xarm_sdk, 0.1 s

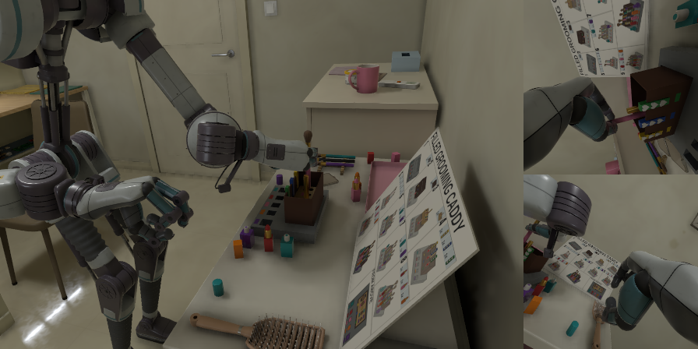R 529 -341 162, 67 6 -74, 74 7 67, 12, tips 24 36 133, 26 81 135, 9 54 93. L 690 10 170, 19 91 -38, -98 18 -6, 0, tips 22 -45 152, 24 -71 155, 9 -55 79. Base. Camera 864 -794 528, -31 84 -44, 95 31 -7
right.set_servo_cartesian([528.7, -341.1, 161.5, 138.0, 0.1, 95.1])
right.set_gripper_position(83)
right.move_thumb(24.4, 35.6, 132.8)
right.move_index(26.1, 81.1, 135.1)
right.move_middle(8.9, 54.2, 92.6)
left.set_servo_cartesian([689.9, 10.0, 169.9, -171.4, 67.5, -92.4])
left.set_gripper_position(0)
left.move_thumb(21.8, -45.1, 152.5)
left.move_index(24.2, -70.9, 155.1)
left.move_middle(8.5, -55.4, 78.9)
base.move(0.0, 0.0, 0.0)

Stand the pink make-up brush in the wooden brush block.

right.set_servo_cartesian([528.7, -341.2, 161.8, 138.0, 0.1, 95.1])
right.set_gripper_position(82)
right.move_thumb(24.4, 35.5, 132.8)
right.move_index(26.0, 80.5, 135.1)
right.move_middle(8.9, 54.1, 92.7)
left.set_servo_cartesian([689.1, 9.7, 158.9, -171.2, 67.5, -92.3])
left.set_gripper_position(1)
left.move_thumb(23.6, -53.7, 149.7)
left.move_index(25.3, -62.8, 152.6)
left.move_middle(8.5, -55.5, 78.8)
base.move(0.1, 0.2, 0.0)
